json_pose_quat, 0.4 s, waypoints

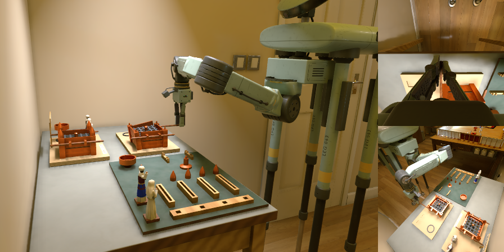R 503 -293 79, 0 0 -100, 3 100 0, 6. Base. Camera 1008 834 383, -42 -87 -25, -90 43 3
{"arm": {"position": [0.503, -0.293, 0.079], "rotation": [0.002, -0.014, -1.000, -0.001], "gripper": 0.006}, "base": [0.000, 0.000, 0.000]}

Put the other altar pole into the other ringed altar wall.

{"arm": {"position": [0.542, -0.294, 0.080], "rotation": [-0.001, -0.015, -1.000, -0.001], "gripper": 0.000}}
